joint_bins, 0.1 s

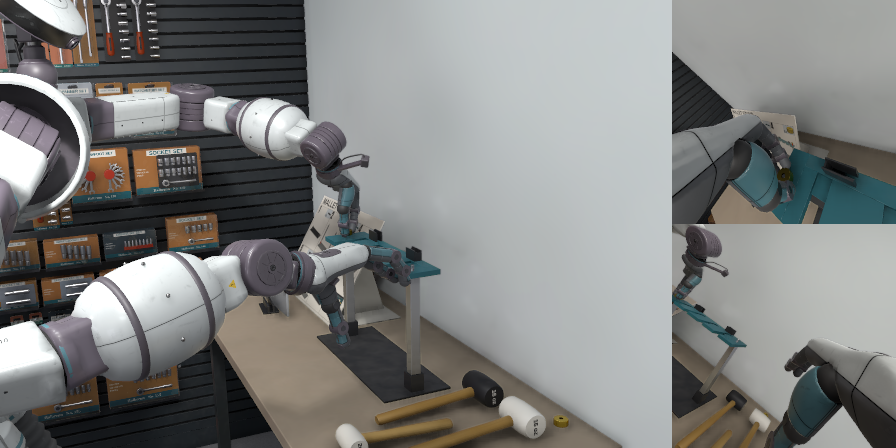R joints -16 57 29 130 52 -28 12, 564 -424 300, 55 15 -82, 79 21 57, 119, tips 21 -14 152, 30 130 154, 6 130 155. L joints 111 36 -102 99 58 -97 118, 768 173 290, -1 0 -100, -60 -80 0, 18, tips 22 -38 153, 30 -77 154, 6 -76 154. Torso joints 512. Base. Camera 114 -1455 693, 35 91 -22, 93 -37 -4

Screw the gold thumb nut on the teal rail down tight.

128 128 128 128 128 128 128 255 128 128 128 128 128 128 128 128 128 130 138 126 135 122 155 94 6 128 127 127 128 129 128 128 129 128 128 128 128 128
